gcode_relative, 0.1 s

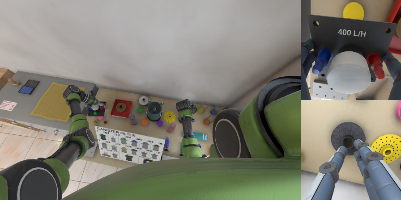R 340 -356 85, 0 0 -100, 0 100 0, 12, tips 0 -15 156, 12 14 156, -12 13 157. L 562 285 111, 0 0 -100, -26 -97 0, 113, tips 0 64 146, 12 -66 147, -12 -66 147. Base. Head -14 63. Camera 95 -15 984, 44 -11 -89, -25 -97 0

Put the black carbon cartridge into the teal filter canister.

T1 G91 G1 X0.2 Y0.1 Z-3.5 A0.0 B0.0 C0.0 S18.0
T1 M100 (thumb) 0.0 -3.2 0.2
T2 G91 G1 X0.0 Y0.0 Z0.0 A0.0 B0.0 C0.0 S98.1
